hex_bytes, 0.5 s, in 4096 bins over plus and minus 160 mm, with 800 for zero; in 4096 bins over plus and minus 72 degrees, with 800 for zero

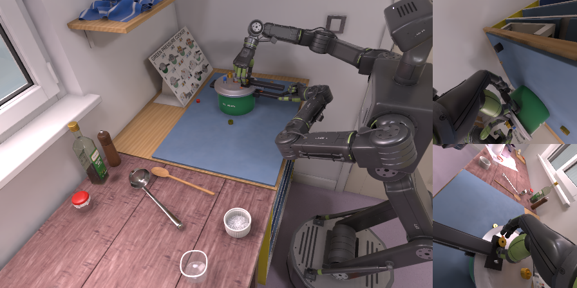R 87 690 1200, -1 100 0, -58 0 -81, 30, tips 15 24 125, 23 69 125, 6 69 125, -10 40 66, -22 40 59. L 247 762 1142, -89 30 34, -42 -26 -87, 24, tips 15 -27 124, 24 -64 126, 7 -67 125, -10 -43 56, -22 -42 51. Base. Camera 877, -5 67 74, 100 7 0

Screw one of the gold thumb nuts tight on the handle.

8097F88057FD80381ACBB80784E8048007CA7FF8007BC8028008008008008008007FF7FD7F8800800800E91800800800800800800800800800800800800800800800800800800
